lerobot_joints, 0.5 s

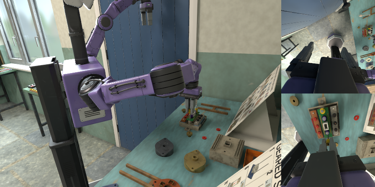R joints 115 48 63 103 -47 -95 43, 505 -214 100, 0 0 -100, 57 -82 0, 13. L joints 153 6 1 35 66 -162 68, 508 300 503, 0 0 -100, 0 -100 0, 94. Torso joints 671. Base. Camera 25 -925 543, 29 88 -37, 94 -34 -8
{"right_j1.pos": 115.4, "right_j2.pos": 48.1, "right_j3.pos": 62.5, "right_j4.pos": 102.8, "right_j5.pos": -46.8, "right_j6.pos": -94.5, "right_j7.pos": 42.7, "right_grip.pos": 14, "left_j1.pos": 153.1, "left_j2.pos": 5.7, "left_j3.pos": 1.3, "left_j4.pos": 35.3, "left_j5.pos": 66.1, "left_j6.pos": -162.2, "left_j7.pos": 68.1, "left_grip.pos": 100, "t1.pos": 671.0, "forward.pos": 0.0, "left.pos": 0.0, "turn_left.pos": 0.0}

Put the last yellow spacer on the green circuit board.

{"right_j1.pos": 112.8, "right_j2.pos": 48.4, "right_j3.pos": 63.5, "right_j4.pos": 102.9, "right_j5.pos": -49.2, "right_j6.pos": -93.5, "right_j7.pos": 42.8, "right_grip.pos": 0, "left_j1.pos": 153.1, "left_j2.pos": 5.7, "left_j3.pos": 1.3, "left_j4.pos": 35.3, "left_j5.pos": 66.0, "left_j6.pos": -162.1, "left_j7.pos": 68.0, "left_grip.pos": 100, "t1.pos": 671.0, "forward.pos": 0.0, "left.pos": 0.0, "turn_left.pos": 0.0}
